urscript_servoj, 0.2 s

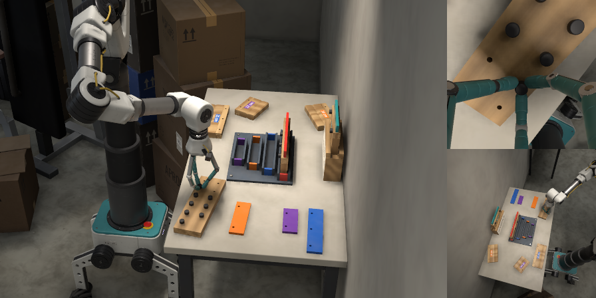R joints 36 76 -72 126 59 -70 -128, 374 -369 37, 0 0 -100, -100 -2 0, 10, tips 0 -11 198, 9 6 199, -11 6 199. Torso joints 521. Base. Camera 669 -2069 1381, -10 82 -57, 99 13 0
servoj([0.6291, 1.3303, -1.2511, 2.1931, 1.0243, -1.2235, -2.2310])
rq_move(240)
set_thumb([0.000, -0.011, 0.198])
set_index([0.009, 0.006, 0.199])
set_middle([-0.011, 0.006, 0.199])
set_torso([0.521])
set_base([0.000, 0.000, 0.0000])

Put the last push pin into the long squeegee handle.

servoj([0.6432, 1.3532, -1.2339, 2.2494, 1.0187, -1.2460, -2.1918])
rq_move(255)
set_thumb([0.000, 0.001, 0.194])
set_index([-0.007, -0.004, 0.192])
set_middle([0.006, -0.004, 0.192])
set_base([0.000, 0.000, 0.0001])
